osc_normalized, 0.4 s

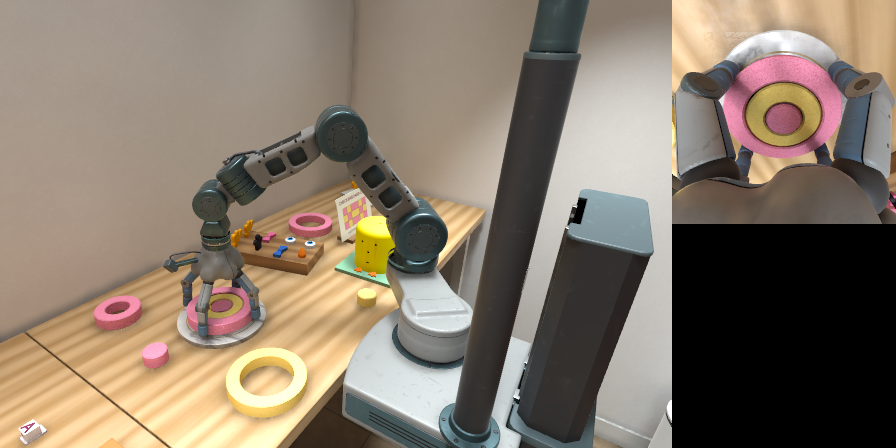R 514 128 40, 4 0 -100, 36 -93 1, 147, tips 0 -83 158, 82 0 158, 0 82 158, -83 0 158. Base. Camera -122 658 609, 48 -77 -41, -84 -54 3

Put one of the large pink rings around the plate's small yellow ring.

[0.003, 0.001, -0.008, 0.000, 0.000, 0.000, -0.85, 0.000, -0.020, -0.002, 0.029, -0.006, -0.005, 0.000, 0.025, -0.002, -0.028, -0.006, -0.005, 0.000, 0.000, 0.000]
